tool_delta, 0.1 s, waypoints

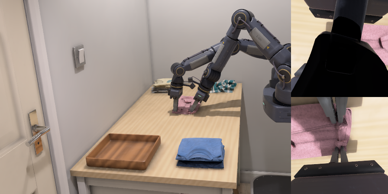R 118 616 1795, -11 99 2, -31 -2 -95, 7. L 207 615 1764, -48 87 14, 30 2 95, 4. Base. Camera 634, -2 28 96, 100 8 0

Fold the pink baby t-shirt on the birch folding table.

R501498505501500502499 L497500503500499501496 B500501501
